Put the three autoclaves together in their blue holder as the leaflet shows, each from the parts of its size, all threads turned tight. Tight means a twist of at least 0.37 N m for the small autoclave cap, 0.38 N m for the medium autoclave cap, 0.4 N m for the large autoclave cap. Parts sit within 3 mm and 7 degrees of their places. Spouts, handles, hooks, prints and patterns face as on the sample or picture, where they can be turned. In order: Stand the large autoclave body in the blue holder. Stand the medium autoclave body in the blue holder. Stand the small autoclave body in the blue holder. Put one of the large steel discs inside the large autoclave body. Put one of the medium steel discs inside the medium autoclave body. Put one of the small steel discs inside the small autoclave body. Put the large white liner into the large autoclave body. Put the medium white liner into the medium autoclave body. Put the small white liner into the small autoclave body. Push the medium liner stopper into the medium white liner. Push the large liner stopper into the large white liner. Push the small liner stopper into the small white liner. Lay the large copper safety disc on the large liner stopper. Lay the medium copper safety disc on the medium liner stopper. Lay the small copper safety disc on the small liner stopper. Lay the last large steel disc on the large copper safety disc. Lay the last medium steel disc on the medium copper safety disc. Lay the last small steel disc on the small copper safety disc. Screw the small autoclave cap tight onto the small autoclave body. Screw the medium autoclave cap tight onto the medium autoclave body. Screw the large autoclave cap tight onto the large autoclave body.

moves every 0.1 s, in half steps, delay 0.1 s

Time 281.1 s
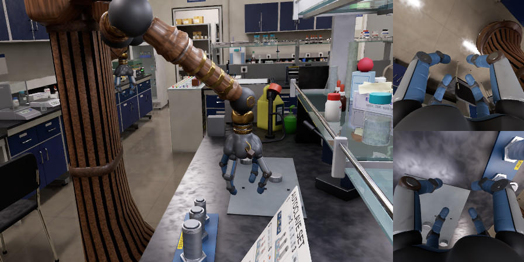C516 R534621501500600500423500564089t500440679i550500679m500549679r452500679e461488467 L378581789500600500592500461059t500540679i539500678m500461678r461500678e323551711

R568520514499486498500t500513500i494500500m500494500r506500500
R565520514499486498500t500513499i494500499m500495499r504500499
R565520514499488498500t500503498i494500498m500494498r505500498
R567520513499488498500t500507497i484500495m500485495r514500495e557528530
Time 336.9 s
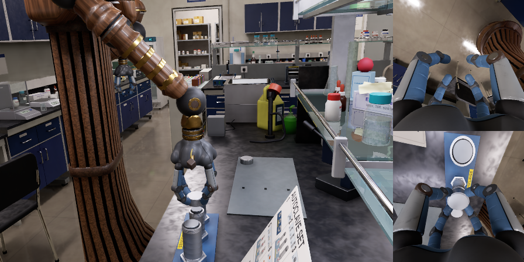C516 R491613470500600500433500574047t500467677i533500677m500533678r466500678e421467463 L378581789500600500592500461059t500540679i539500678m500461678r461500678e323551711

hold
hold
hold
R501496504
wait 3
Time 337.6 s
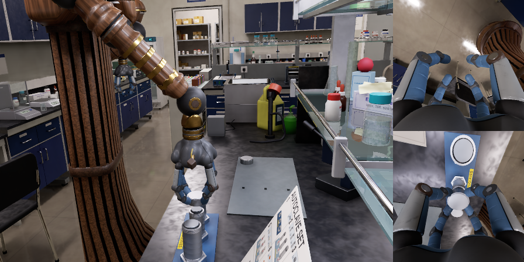C516 R491613471500600500433500574047t500467677i533500677m500533678r466500678e421467463 L378581789500600500592500461059t500540679i539500678m500461678r461500678e323551711

R500506503
R498514504
R498520504
R500522503
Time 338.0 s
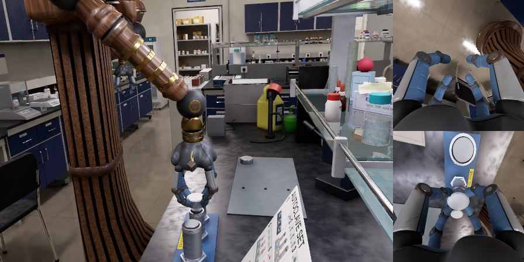C516 R491616471500600500433500574047t500467677i533500677m500533678r466500678e421469462 L378581789500600500592500461059t500540679i539500678m500461678r461500678e323551711

R500518500
R500512500
R500508503
R500508503
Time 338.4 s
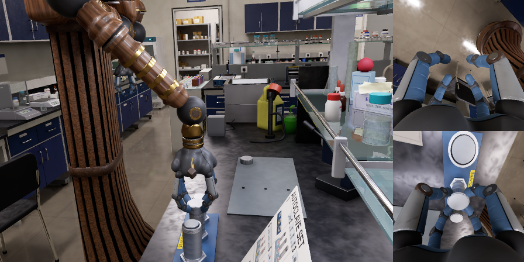C516 R491620471500600500433500574047t500467677i533500677m500533678r466500678e422473462 L378581789500600500592500461059t500540679i539500678m500461678r461500678e323551711

R500506503
R500506503
hold
hold
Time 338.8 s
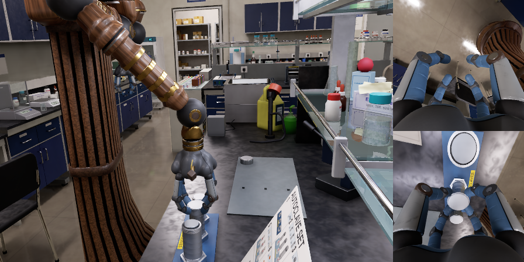C516 R491621471500600500433500574047t500467677i533500677m500533678r466500678e422474461 L377582789500600500592500461059t500540679i539500678m500461678r461500678e323551711

R501504502500518500500e504504499
R501504502500538500500
R500504503500564500500e480528497
R500504503500586500500
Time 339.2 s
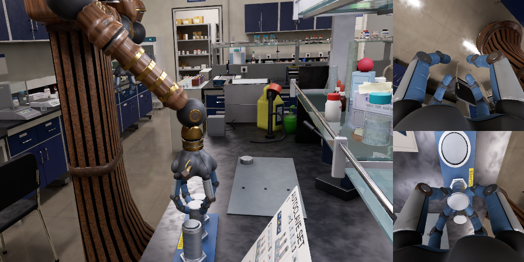C516 R491621471500600500456500590047t500467677i533500677m501533678r466500678e420476461 L377582789500600500592500461059t500540679i539500678m500461678r461500678e323551711

R501504502500594500500
R501504502500596500500e486520498
R501504502500598500500
R501504502500598500500
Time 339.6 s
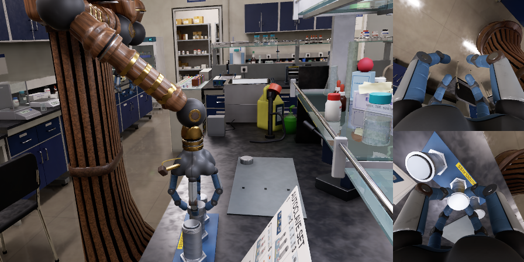C516 R491621471500600500527500596047t500467677i533500677m501533678r466500678e415480461 L377582789500600500592500461059t500540679i539500678m500461678r461500678e323551711

R501504502500596500500e487522500
R500504500500596500500
R500504500500598500500e480524500
R500504500502598499500
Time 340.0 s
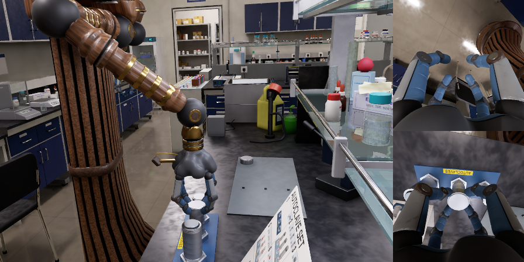C516 R491621471500600500585500553047t500467677i533500677m501534678r466500678e412485461 L377582789500600500592500461059t500540679i539500678m500461678r461500678e323551711

R501504502502596499500e481528502
R501504502500596500500
R500504500500598500500e483528500
R500504500500598500500
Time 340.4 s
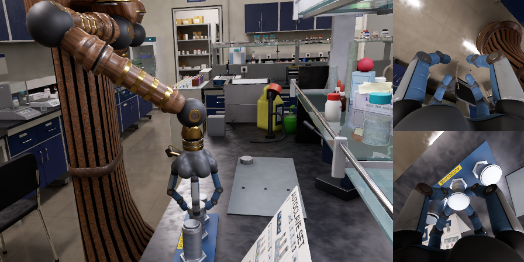C516 R491621471500600500598500482047t500467677i533500677m501534678r466501678e407490461 L377581789500600500592500461059t500540679i539500678m500461678r461500678e323551711

R500504500500596500500e480528503
R500504503500594500500t500526486i463500478r539499476e487522502
R500504503500594500500e491514502
R501504502500594500500e496508501
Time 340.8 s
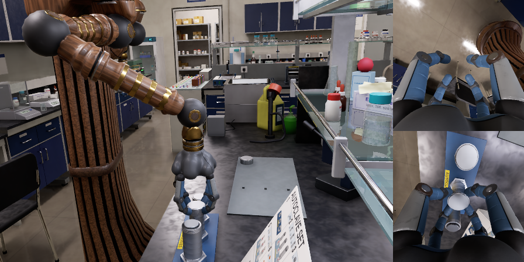C516 R491621471500600500561500421047t500467677i533500677m500534678r466500678e405495461 L377581789500600500592500461059t500540679i539500678m500461678r461500678e323551711

R501504502500592500500e500504500
R500504503500592500500e500502500
R500504503499592498500e500500500
R500504503500592500500e500502500
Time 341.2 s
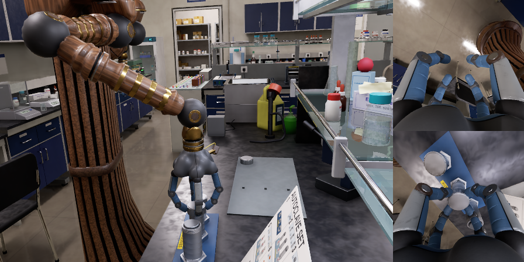C516 R491621471500600500486500401047t500467677i533500677m500534678r466500678e404495461 L377582789500600500592500461059t500540679i539500678m500461678r461500678e323551711

R500504503500592500500e500502500
R500504503500592500500e500502500
R500504503500592500500e500502500
R500504503500592500500e500502500
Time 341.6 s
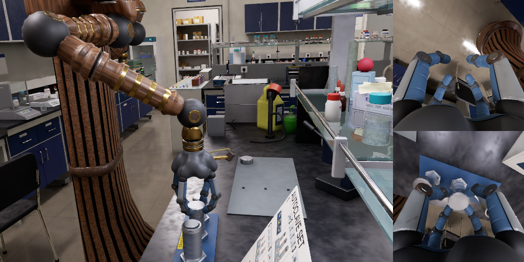C516 R491621471500600500431500428047t500467677i533500677m500533678r466500678e404495461 L377581789500600500592500461059t500540679i539500678m500461678r461500678e323551711

R500504503500582500500e500502500
R500504503500548500500
hold
hold
